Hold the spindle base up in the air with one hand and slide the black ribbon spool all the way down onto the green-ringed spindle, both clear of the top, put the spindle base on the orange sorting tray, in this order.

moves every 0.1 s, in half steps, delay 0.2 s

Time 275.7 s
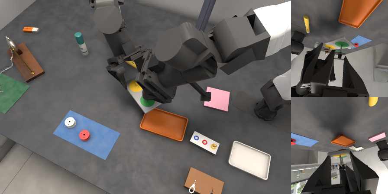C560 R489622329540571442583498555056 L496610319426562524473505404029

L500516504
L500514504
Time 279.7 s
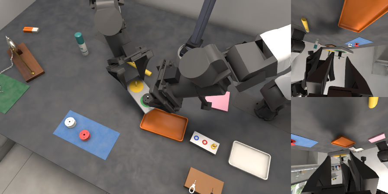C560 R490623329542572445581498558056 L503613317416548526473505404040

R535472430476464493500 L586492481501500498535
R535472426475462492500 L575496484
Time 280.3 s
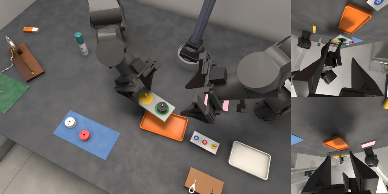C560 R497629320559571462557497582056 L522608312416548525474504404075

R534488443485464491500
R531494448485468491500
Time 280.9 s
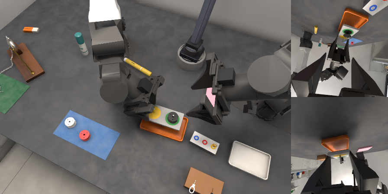C560 R501636313567571477535498594056 L524608311416548525474505404075

R513478478
hold
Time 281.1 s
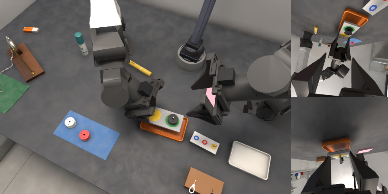C560 R501637312567570476534499594056 L524608311416548525474505404075

hold
R518484481488496488500
R526492480
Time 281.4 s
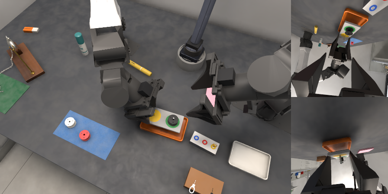C560 R501637312567570476534499594056 L524608311416548525474505404075

R528496480489496487500
R528496480
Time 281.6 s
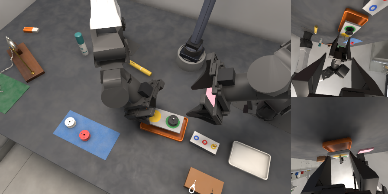C560 R502639311567570476535499594056 L524608311416548525474505404075

R528496480
R527494481488494488500
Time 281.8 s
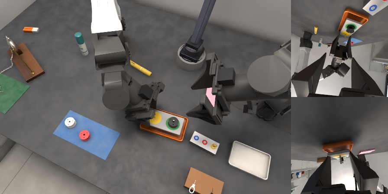C560 R503641311568569476535499594056 L524608311416548525474505404075

R522492483
R519488484
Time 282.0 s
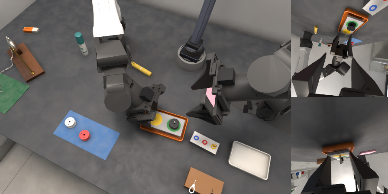C560 R504643311568569476535499594056 L524608311416548525474505404075

R514490488492496490500
R508494491494498494500
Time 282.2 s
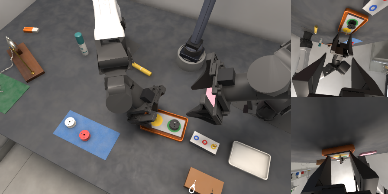C560 R504644311568569476535499594056 L524608311416548525474505404075

R506498494497500498500
R504504498498500499500
R499504497
hold
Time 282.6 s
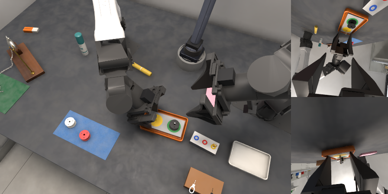C560 R503644311568569476535499594056 L524608311416548525474505404075

hold
R500500500500500500500
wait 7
R500500500500500500510
R500500500500500500505
hold
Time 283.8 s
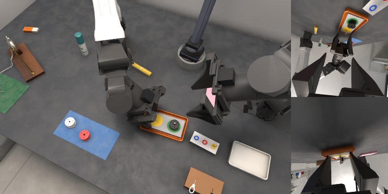C560 R503644311568569476535499594056 L524608311416548525474505404075

hold
R498498499
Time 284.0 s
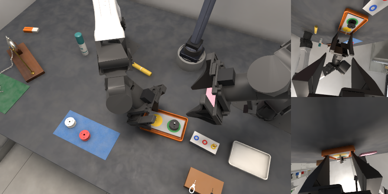C560 R503644311568569476535499594061 L524608311416548525474505404075

R500488500
R500472500500500500500
R495446497
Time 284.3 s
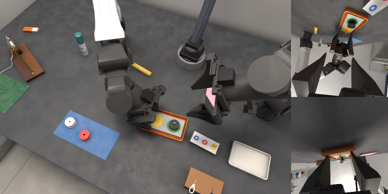C560 R503644311568569476535498594061 L524608311416548525474505404075

R492424498497500498515
R481414500
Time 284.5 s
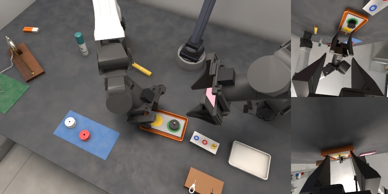C560 R503642312568570477535497594061 L524608311416548525474505404075

R470418503
R467428508
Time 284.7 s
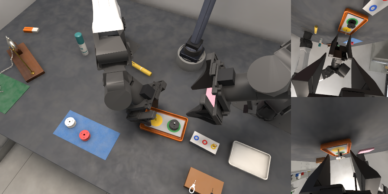C560 R502635312568570477535497594073 L524608311416548525474505404075

R471438510
R476448509
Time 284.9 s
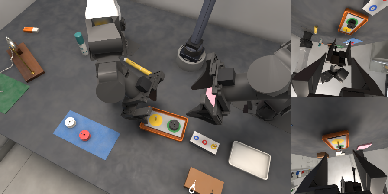C560 R499628312568570476535498594075 L524608311416548525474505404075

R481456505
R488470500
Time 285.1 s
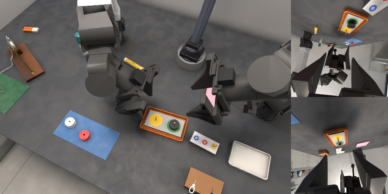C560 R496624314568570477535497594075 L524608311416548525474505404075

hold
hold
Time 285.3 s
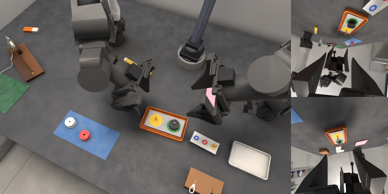C560 R494621314568570477535497594075 L524608311416548525474505404075

R499486497
hold
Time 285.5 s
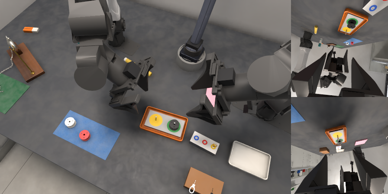C560 R494621314568570477535497594075 L524608311416548525474505404075

hold
hold
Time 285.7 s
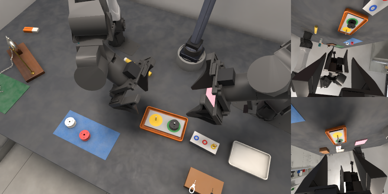C560 R494621314568570477535497594075 L524608311416548525474505404075

hold
hold
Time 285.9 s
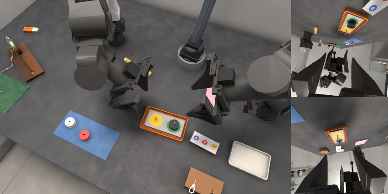C560 R494621314568570477535497594075 L524608311416548525474505404075

hold
hold
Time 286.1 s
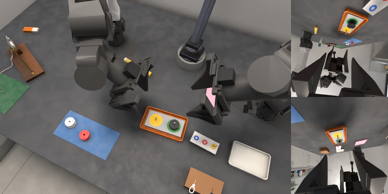C560 R494621314568570477535497594075 L524608311416548525474505404075

hold
hold
hold
hold
hold
hold
hold
hold
hold
hold
hold
hold
hold
hold
hold
hold
hold
R499486497
done
